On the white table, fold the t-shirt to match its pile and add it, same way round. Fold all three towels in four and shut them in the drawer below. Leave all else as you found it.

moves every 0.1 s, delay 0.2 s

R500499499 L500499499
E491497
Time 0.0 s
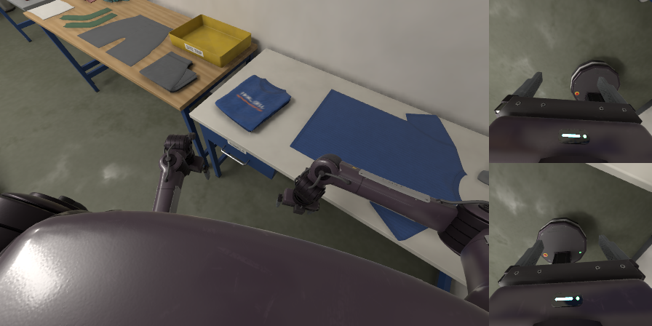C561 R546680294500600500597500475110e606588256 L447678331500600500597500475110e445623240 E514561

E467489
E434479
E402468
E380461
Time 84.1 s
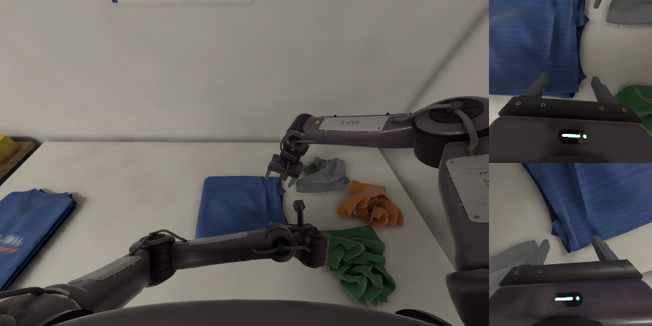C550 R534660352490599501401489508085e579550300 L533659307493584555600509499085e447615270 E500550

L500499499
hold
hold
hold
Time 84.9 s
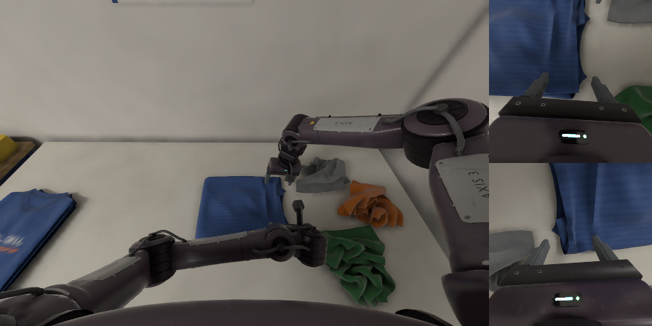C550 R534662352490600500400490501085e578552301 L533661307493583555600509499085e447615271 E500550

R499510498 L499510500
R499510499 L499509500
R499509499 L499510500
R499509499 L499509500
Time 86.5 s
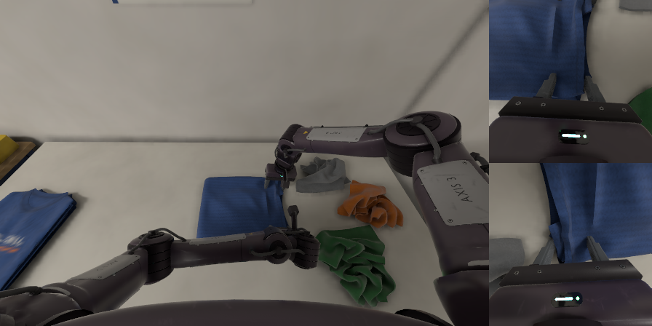C550 R531669352488599501401488501065e575557302 L530668308490583555599513499052e446615272 E500550

R494502498500500503490 L494501499500500502493
R494502498500500503490 L494501500500500502500
R494502498500500503490 L495502499500500502494
R492502498499500503490 L495502500500500502500
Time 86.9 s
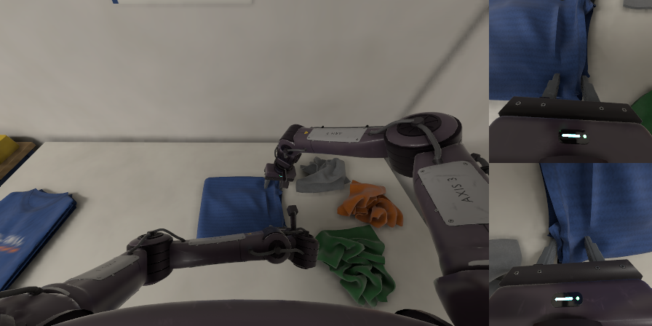C550 R529669352485599501401485501055e576557301 L529668308488583555599515499040e446615272 E500550

R494502498499500503490 L495502500500500502493
R493502498500500503490 L494502499500500503500
R491503498500499504490 L495502499499500503493
R490503498500499504490 L494502500499500502500
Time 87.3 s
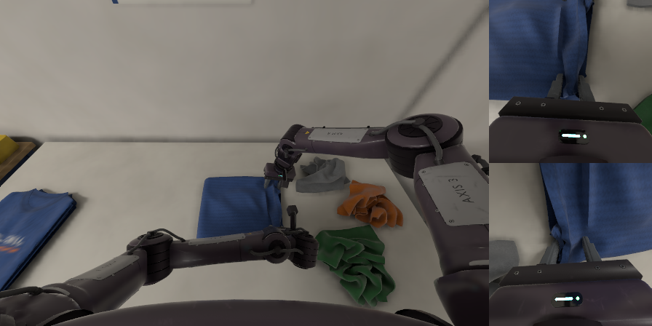C550 R528669353482598500402482502046e577558301 L527668308485582555598519499029e446615272 E500550

R490503498500500504490 L493502500500500502490
R491502499500500503490 L492501500500499502490
R490501498500499503490 L493502499499500501493
R491501498500499502490 L494502499499500500493
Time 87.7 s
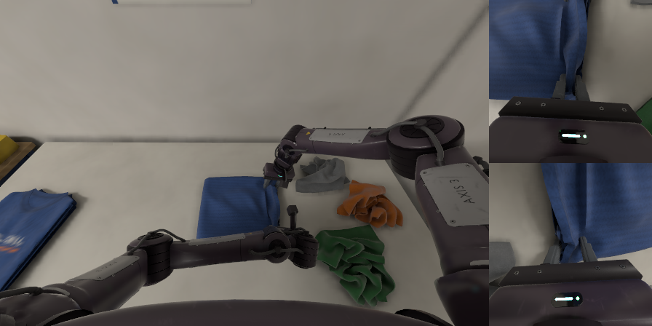C550 R527669353480598501402480502037e577559301 L525668308482581555597522499015e446615272 E500550

R494502499500500501500 L495503499500500500495
L497503499500500500495
L498503499499500500495
L498503499499500500495
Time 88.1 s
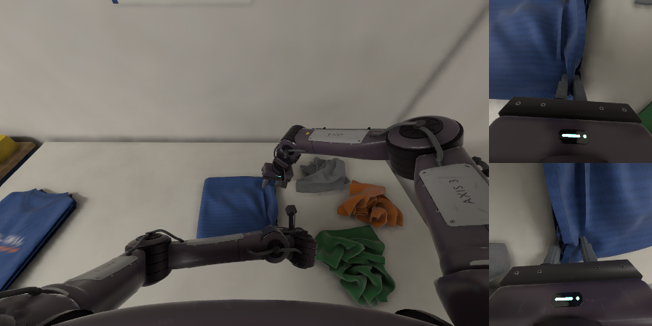C550 R525669353479598500402479502037e577559301 L524667308482581556597522499009e445615272 E500550

R497502499500500501490
R500501498500500500490
R500501498500500500490
R500501499500500500490
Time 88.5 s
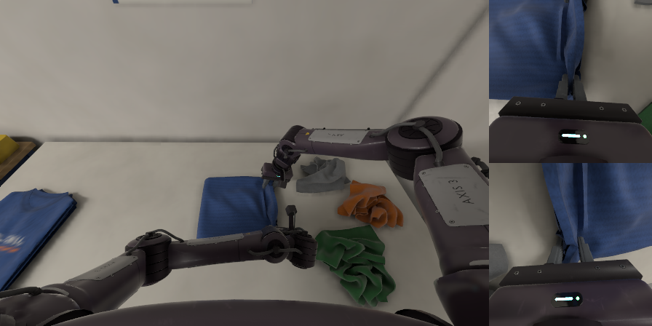C550 R525669352477597500403477501028e577559301 L525667308482581555597522498009e445615271 E500550

R500502499500500499490
R501502499500500499490
R501503499500500499492
R501503499500500499493
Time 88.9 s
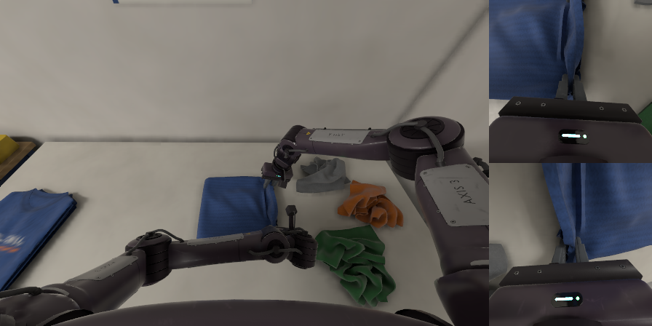C550 R524669353477597500403477501014e577559301 L525667308482581555597522498009e445615272 E500550

R502503498500500499494
R502504498500500499494
R502504499500500499494
hold
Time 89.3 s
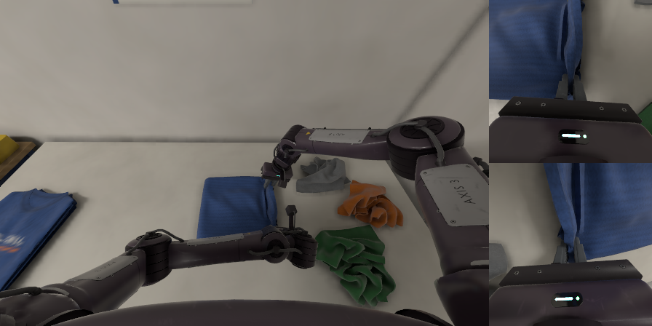C550 R524668352477597501403477501011e578559301 L525667308482581555597522498009e445615272 E500550

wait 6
R497495498500501497500 L493494499500499498500
R493486498500501495500 L489486499500499496500
R489481499500500494500 L487482499499500495500
R488479499500499494500 L487479499500500496500
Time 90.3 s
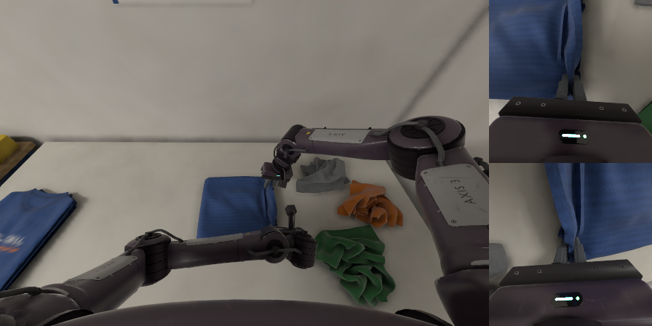C550 R523667352478598501402478502010e576557301 L523665308483582555598520499008e441615271 E500550

R489478499500500495500 L488479499500500496500e486503492
R489479498500500495500 L489479499500500495500e486504490
R489479499500500495500 L489480499500500496500
R490481499500500496500 L490481499500500496500
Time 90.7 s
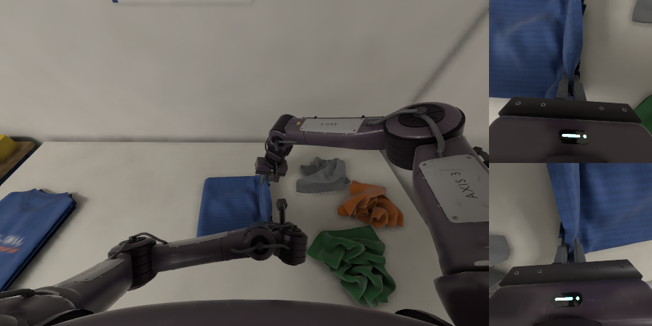C550 R519658352486599500401486502010e571551302 L518657308489583554599513499008e435617267 E500550

R494487499 L493488499
R498496499500500499500
hold
R501500499
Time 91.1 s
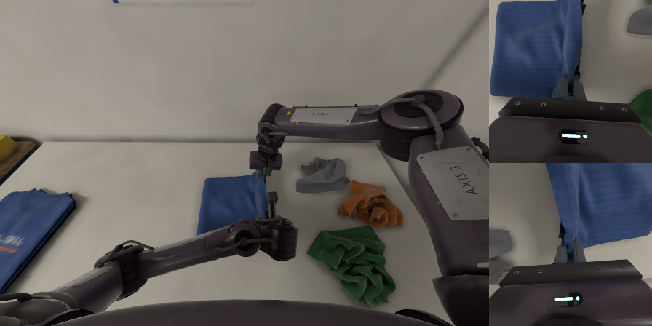C550 R516651352491600500400491502010e568548303 L515650308493584554600509499008e432618265 E500550

hold
hold
R500499499
L501500499
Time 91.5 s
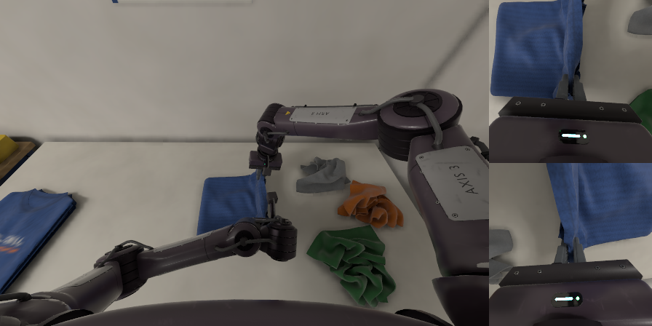C550 R515652352491600500400491502010e568548303 L515650308493584554600509499008e431618265 E500550

L501500499
hold
hold
hold
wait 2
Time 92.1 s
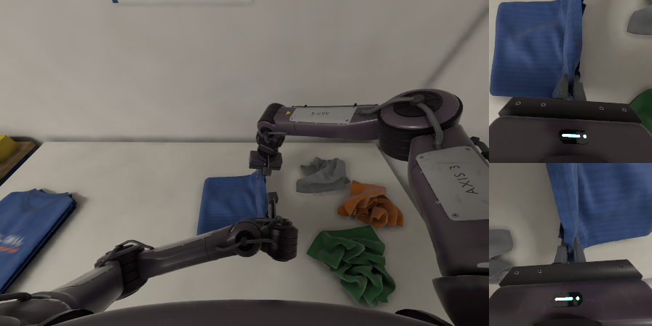C550 R516652352491600500400491502010e568548303 L515651308493584554600509499008e432618265 E500550

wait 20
R489491499 L488491499
R477482499 L477484499
R471478499 L472481498
R471479498 L471481498
R473479499 L472481499
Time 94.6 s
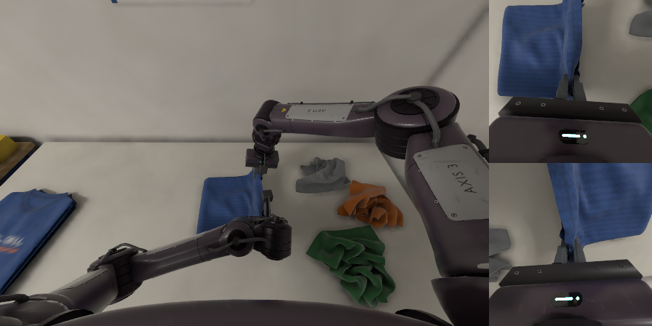C550 R509647352491600500400491502010e562546304 L509646308493584554600509499008e425618261 E500550

R474480499 L474481500
R474480500 L474481500
R476481499 L475483499
R485488499 L485489499
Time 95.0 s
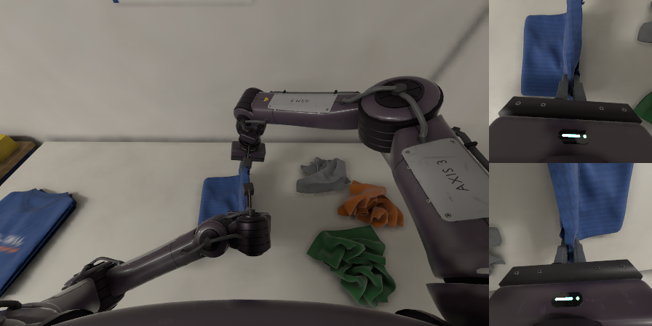C550 R498638352491600500400491502010e554543304 L497638308494584554600509499008e418619253 E500550

R496496498 L496496499
hold
L502500499
hold
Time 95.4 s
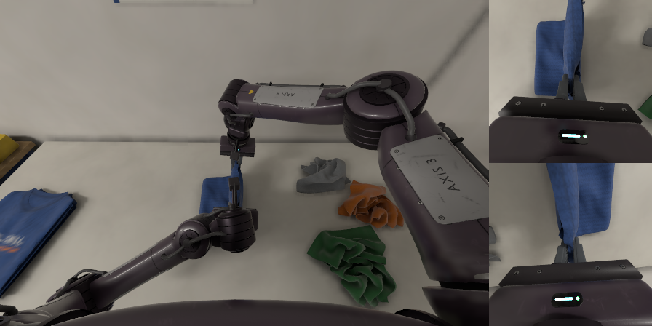C550 R492634352491600500400491502010e551542304 L492634308493584554600509499008e416619251 E500550

R500499499
hold
hold
hold
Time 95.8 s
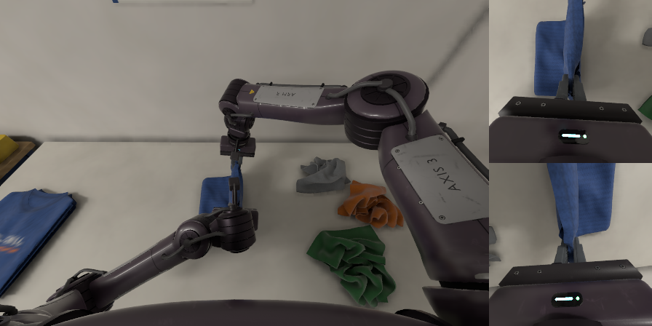C550 R492634352491600500400491502010e550542303 L491634308493584554600509499008e416619251 E500550

hold
R501498499 L501498499
R501493499e497492499 L501494499e501496499
R501487499e497486499 L501488498e501488499
R501481498e497483500 L500482498e500482499
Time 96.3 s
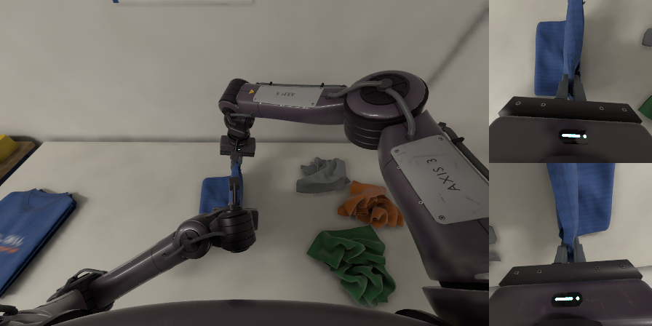C550 R492634352491600500400491502010e550541303 L492634308493584554600509499008e416619251 E500550

R501477498e498480500 L500477498e502481498
R501472499e498477500 L501473499e505482498
R501475498e498479500 L501475499e503481499
R501479498e497482500 L501479499e501480500
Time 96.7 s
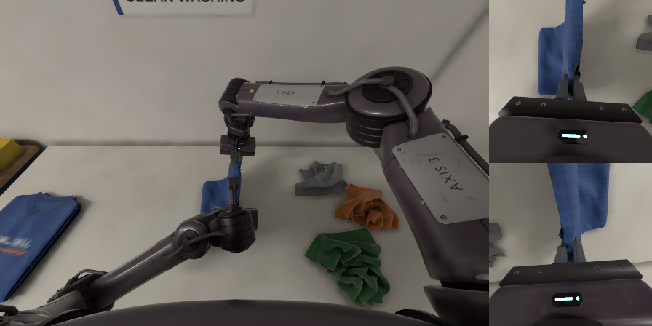C550 R492632352491600500400491502010e551540303 L491633308493584554600509499008e417620250 E500550

R500481499e497482500 L501480499e500480500
R500479499e497481500 L501479499e501480499
R501479498e497481500 L501479498e500480499
R501479498e497481500 L501479498e500480499
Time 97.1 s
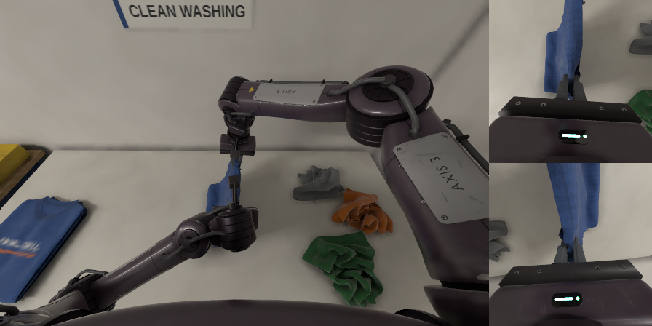C550 R492633352491600500400491502010e551540303 L492633308493584554600509499008e417620250 E500550

R501478499e497480500 L501478499e501480499
R501477499e497480500 L501477499e501480499
R501479498e497481500 L500480498e500480499
R501479498e497481500 L500480498e500480499
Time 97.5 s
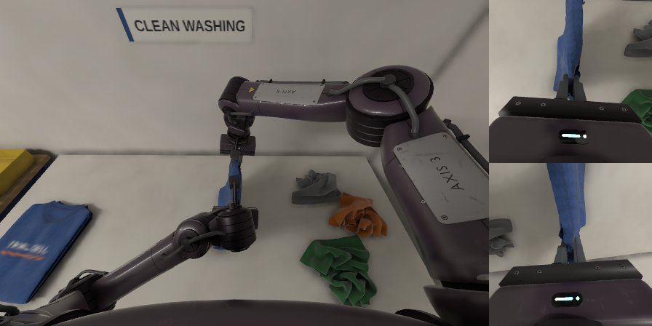C550 R492632352491600500400491502010e551540303 L492632308493584554600509499008e417620250 E500550

R501479499e497482500 L501480499e501480499
R501480499e497482500 L501480499e501479500
R501483498e497483500 L501483498e498479500
R500488498e496488500 L501488498e498483500
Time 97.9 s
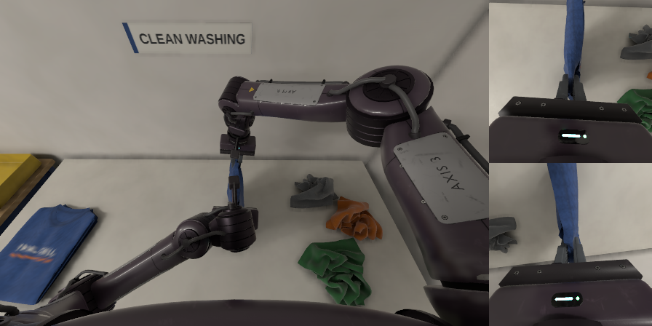C550 R492633352491600500400491502010e551540303 L492633308493584554600509499008e417620250 E500550

hold
R501498499 L500498499
hold
hold
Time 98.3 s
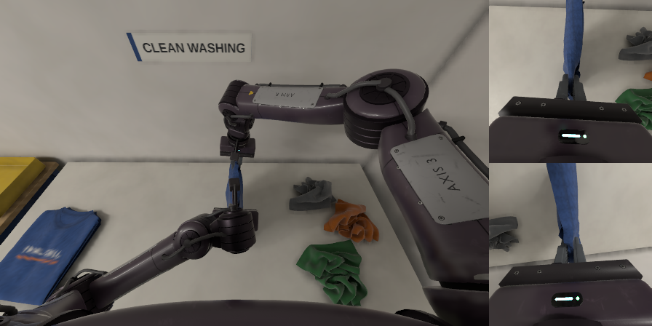C550 R492635352491600500400491502010e550541303 L491635308493584554600509499008e416619251 E500550

hold
hold
hold
hold
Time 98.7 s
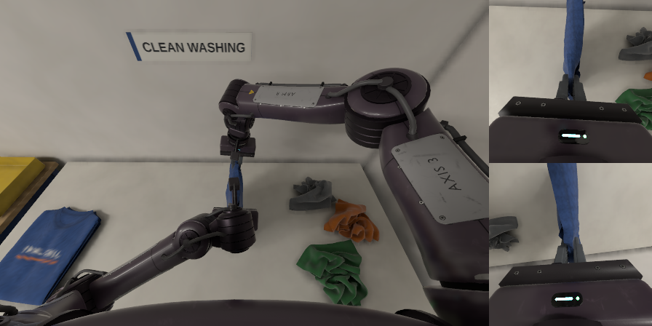C550 R492634352491600500400491502010e550541303 L491634308493584554600509499008e416619250 E500550

hold
hold
hold
hold
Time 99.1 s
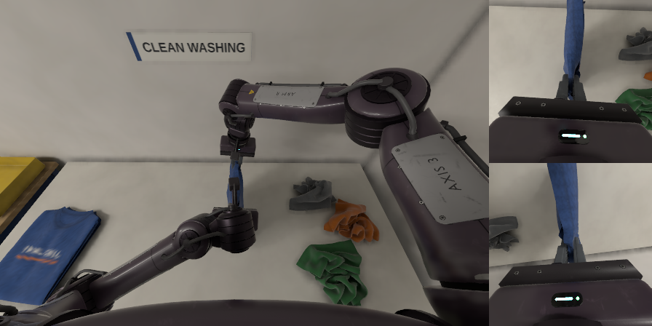C550 R492634352491600500400491502010e550541303 L491634308493584554600509499008e416619250 E500550

hold
hold
hold
hold
